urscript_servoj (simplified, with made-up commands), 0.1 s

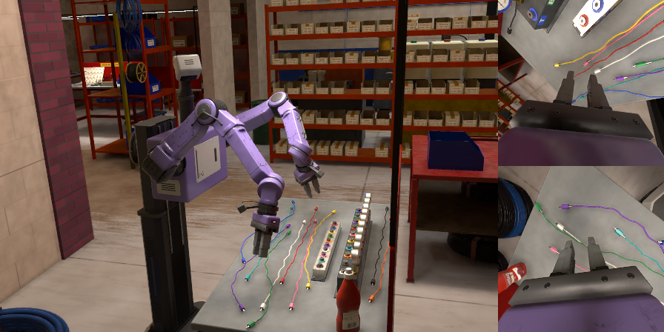R joints 139 -9 -13 98 7 -53 -39, 507 -357 140, -7 -34 -94, -80 58 -14, 27. L joints 122 25 52 101 70 98 -8, 513 172 163, 12 38 -92, -66 -66 -36, 27. Torso joints 676. Base. Camera 1113 -1666 859, -42 86 -29, 91 42 -5
right: servoj([2.4281, -0.1540, -0.2295, 1.7126, 0.1273, -0.9275, -0.6779])
right: rq_move(181)
left: servoj([2.1269, 0.4355, 0.9152, 1.7568, 1.2176, 1.7092, -0.1353])
left: rq_move(181)
set_torso([0.676])
set_base([0.000, 0.000, 0.0000])

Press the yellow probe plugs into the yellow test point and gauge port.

right: servoj([2.3831, -0.1757, -0.2112, 1.6600, 0.0980, -0.9310, -0.7042])
left: servoj([2.1142, 0.4714, 0.8919, 1.7718, 1.1643, 1.7055, 0.0758])
set_base([0.000, 0.000, -0.0001])
